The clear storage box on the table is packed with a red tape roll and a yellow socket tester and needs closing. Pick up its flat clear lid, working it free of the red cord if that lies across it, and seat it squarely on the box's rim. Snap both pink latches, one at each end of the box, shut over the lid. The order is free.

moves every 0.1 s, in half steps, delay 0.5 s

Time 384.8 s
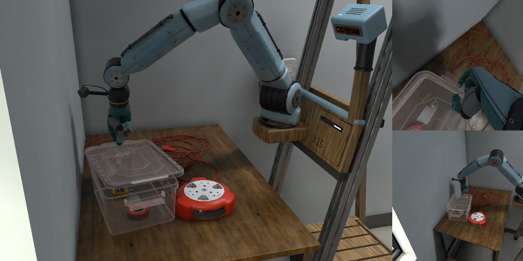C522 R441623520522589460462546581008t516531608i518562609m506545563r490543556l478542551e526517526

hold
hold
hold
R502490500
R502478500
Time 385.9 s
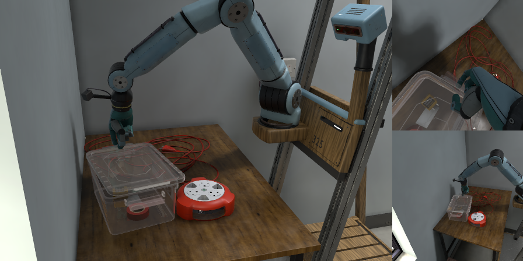C522 R441625521519589459461545580008t517531608i519562609m506545563r490543556l478542551e527516526

hold
hold
hold
hold
hold
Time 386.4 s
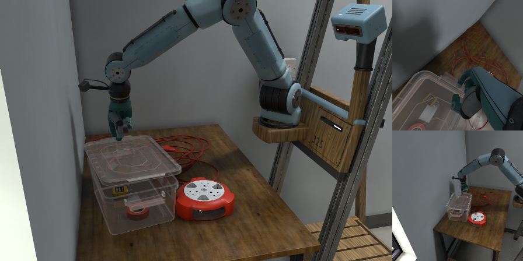C522 R441619520519589459465545582008t517531608i519562609m506545563r490543556l478542551e528515526

R500496500
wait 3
R506500499502502502500
R508502499506504503500
R512506497510504505500
R510510497510504505500
R508514499
R504516502
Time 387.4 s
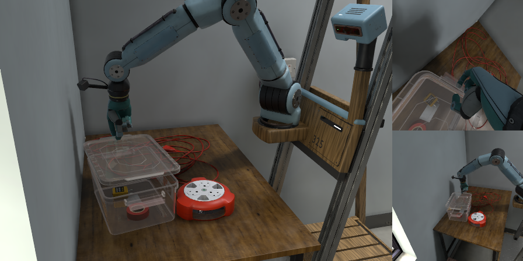C522 R441618520519589459465545582008t517531608i519562609m506545563r490543556l478542551e528515526

R502516502
R502516500
R500514502500500498500
R498510502500500496500
R496508502500500496500
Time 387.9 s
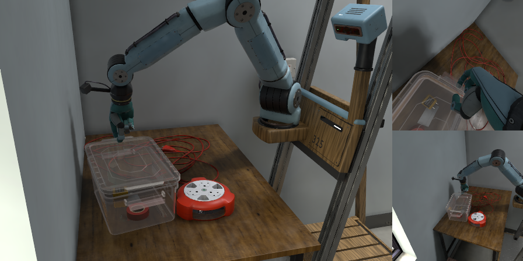C522 R442621520515592464466539586008t517531608i519562609m506545563r490543556l478542551e530517522

R498510502499500494500
R498512502
R500512502497500494500
R500508502
hold
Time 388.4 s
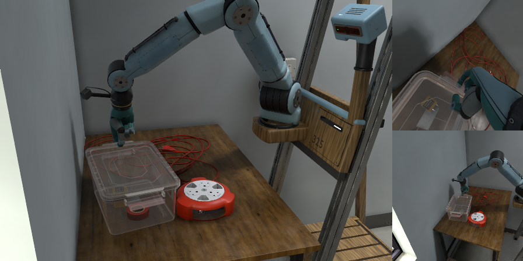C522 R442624520516592465466539586008t517531608i519562609m506545563r490543556l478542551e529518521

hold
hold
R502500500t500511494i501490496
Rt500504498i500496499
R500498502t500499500i500501500
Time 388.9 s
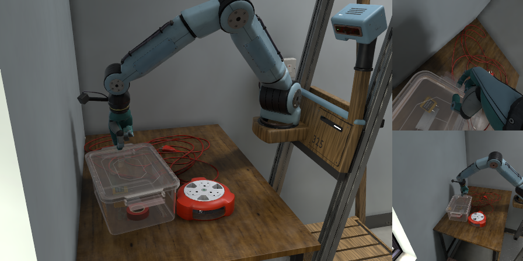C522 R441627520519591464468540586008t517531608i519562609m506545563r490543556l478542551e526520521

R500494504i500501500
R499492506498500500500
R497490510496500498500
R495488516488500497500t500498500i500502500
R494486523480500496500t500494500i500507499m500500501r500499501l500500501
R493486531469500493500t499491499i498509499m500499505r500498504l501498503
